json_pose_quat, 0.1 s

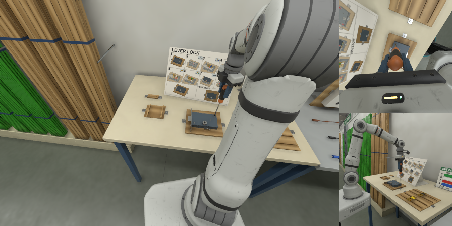R 461 -200 1079, -1 -1 -100, -99 -13 1, 33. Base. Camera 1 137 1506, 66 -11 -75, -16 -99 0
{"arm": {"position": [0.461, -0.200, 1.079], "rotation": [0.006, 0.750, -0.661, 0.000], "gripper": 0.033}, "base": [0.000, 0.000, 0.000]}

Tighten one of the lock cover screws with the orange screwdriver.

{"arm": {"position": [0.457, -0.200, 1.077], "rotation": [0.002, 0.565, -0.825, 0.005], "gripper": 0.023}}
